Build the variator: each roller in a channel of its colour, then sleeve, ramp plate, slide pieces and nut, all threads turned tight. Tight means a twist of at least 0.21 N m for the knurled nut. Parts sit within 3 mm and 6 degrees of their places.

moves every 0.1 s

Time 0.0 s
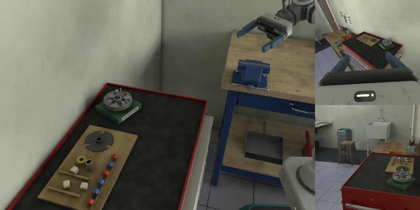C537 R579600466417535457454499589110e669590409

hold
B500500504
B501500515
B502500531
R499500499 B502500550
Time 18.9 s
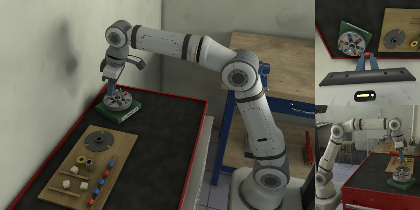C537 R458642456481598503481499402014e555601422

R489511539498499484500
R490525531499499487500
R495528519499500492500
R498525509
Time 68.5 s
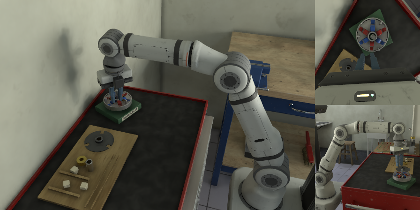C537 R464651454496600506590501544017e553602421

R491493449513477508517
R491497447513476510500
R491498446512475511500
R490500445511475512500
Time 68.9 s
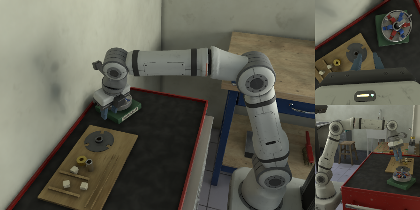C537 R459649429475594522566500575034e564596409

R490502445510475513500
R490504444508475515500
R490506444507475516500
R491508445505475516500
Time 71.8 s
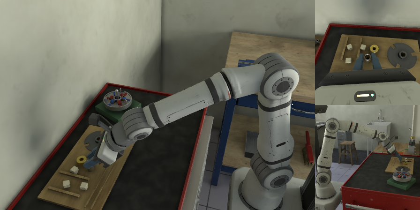C537 R447663392432573508512500599025e574593401

R499500500
hold
hold
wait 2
R501493502
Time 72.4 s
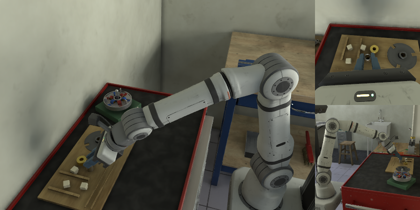C537 R447663392432573508512500599020e574593401

R501486506500501500500
R504478519500504500500
R506475532500506500500
R508474543500508500500
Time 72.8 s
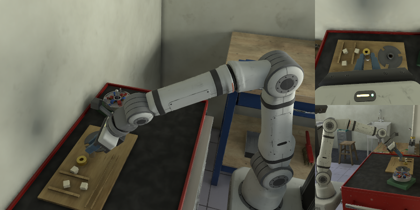C537 R448655399433573511516500599020e577592403

R508477547500509500500
R508479549500510500500
R509481551500510500500
R510483551500510500500
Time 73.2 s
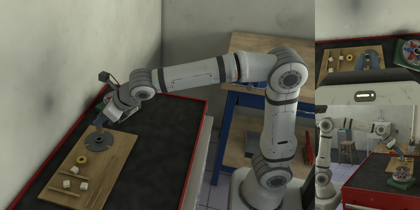C537 R452646420435573520529500596020e582591406

R509485551501511500500
R509486551501511500500
R509487552500510500500
R510488553500510500500
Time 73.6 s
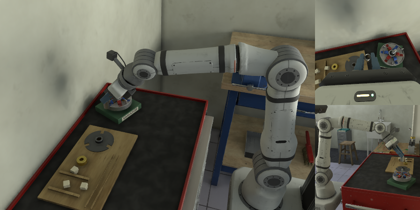C537 R456640441439573529543500590020e583591408

R509490552501510500500
R508493550501510500500
R508497546500510500500
R507502536500508500500
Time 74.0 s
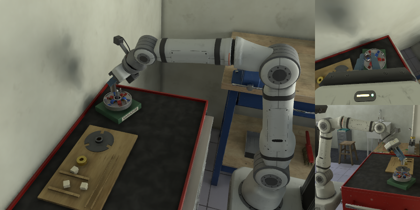C537 R460637464444574538557501582020e581591412

R505505525501505500500
R502505512
R501503504
R500501500
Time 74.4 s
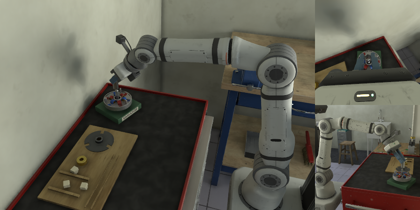C537 R461639469445573541559500580020e580592413

R500500500
hold
hold
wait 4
R501503500
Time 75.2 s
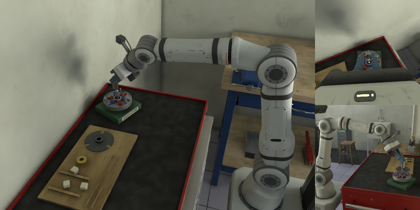C537 R461639469445573541559500581020e580592413

R501506500
R501508500
R500509500
R501514500
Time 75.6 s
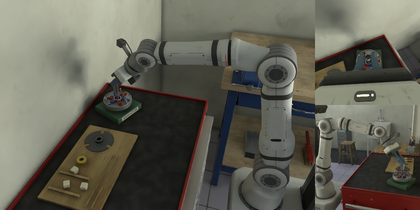C537 R461642469445573541559500580020e580592413

R501518500
R500518500
R500517500
R500516500
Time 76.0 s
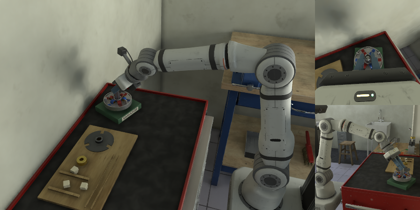C537 R461651469445573541559500580020e579592413

R500515500
R500514499
R500513499
R500508500
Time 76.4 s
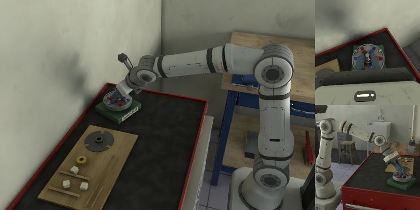C537 R461656469445573541559500580020e578592413

hold
R500500500
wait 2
R500500500500500500510
R500500500500500500507
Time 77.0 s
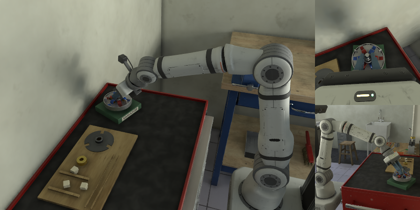C537 R461657469445573541559500580020e578592414

hold
hold
R502498498
R505493496
